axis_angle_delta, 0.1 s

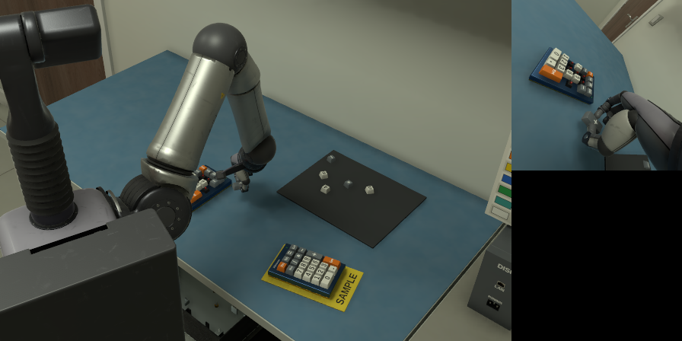R 313 -444 851, 0 -1 -100, 98 -18 0, 5, tips 15 26 91, 15 50 92, 6 37 58, -8 35 51. Base. Camera -682 65 1787, 68 -38 -62, -48 -88 1

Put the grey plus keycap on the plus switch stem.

position: 2.5 2.9 -0.1; rotation: 0.04 0.03 1.00 13.5; gripper: 0.1; thumb: 0.0 0.2 -0.1; index: 0.0 -0.2 -0.1; middle: 0.0 0.0 0.1; ring: 0.0 -0.1 0.1
base: 0.0 0.0 0.0
